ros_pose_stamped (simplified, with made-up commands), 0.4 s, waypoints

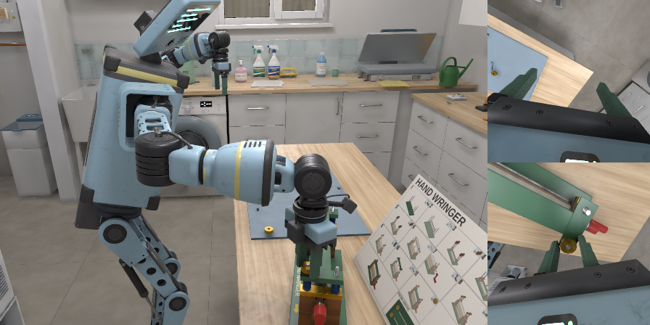R 278 -745 175, 1 -1 -100, 17 -99 1, 35. L 388 304 335, 0 1 -100, 0 100 1, 110. Base. Camera -57 -1338 689, 29 88 -38, 95 -32 -1
right_pose: {position: {x: 0.2780, y: -0.7454, z: 0.1748}, orientation: {x: 0.997, y: 0.083, z: 0.002, w: 0.004}}
right_gripper: {position: 0.0349}
left_pose: {position: {x: 0.3879, y: 0.3041, z: 0.3353}, orientation: {x: 0.000, y: -1.000, z: -0.003, w: 0.001}}
left_gripper: {position: 0.1100}
base: {forward: 0.0000, left: 0.0000, turn_left: 0.000}

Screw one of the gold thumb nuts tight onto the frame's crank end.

right_pose: {position: {x: 0.2779, y: -0.7455, z: 0.1749}, orientation: {x: 0.875, y: 0.484, z: 0.000, w: 0.002}}
left_pose: {position: {x: 0.3877, y: 0.3039, z: 0.3354}, orientation: {x: 0.000, y: -1.000, z: -0.003, w: 0.001}}
base: {forward: 0.0000, left: 0.0001, turn_left: 0.000}
